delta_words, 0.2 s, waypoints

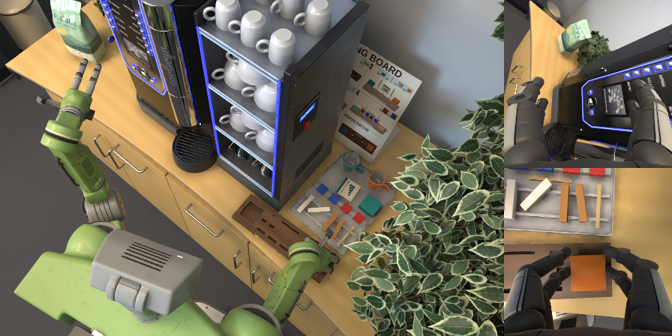R 196 1440 422, 31 90 31, 78 -5 -62, 47, tips 18 -32 147, 18 32 146, -18 34 147, -18 -34 147. L -484 1053 785, -9 44 89, 46 -78 43, 126, tips 18 74 147, 18 -74 147, -18 -74 147, -18 74 147. Base. Camera 1493, -1 89 45, 100 2 0

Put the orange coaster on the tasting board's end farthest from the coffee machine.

R down 1 away 1 tipaway 1 open 1t500499500i500500500m500482496r500518496 L right 0 tipaway 0 B500500500
